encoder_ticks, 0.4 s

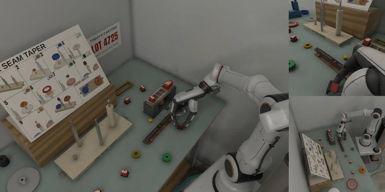R joints 30 -10 130 20 92 -104, 383 20 28, -30 40 -87, 79 61 1, 7, tips 22 47 176, 22 87 177, 10 62 96, -14 57 85, -30 58 77. Torso joints 252. Camera -52 585 920, 55 -44 -71, -63 -78 -1
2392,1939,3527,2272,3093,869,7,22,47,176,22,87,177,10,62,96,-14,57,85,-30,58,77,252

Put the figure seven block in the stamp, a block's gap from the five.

2327,1866,3512,2285,3097,997,0,23,56,173,23,79,175,10,62,90,-14,58,81,-30,59,73,252
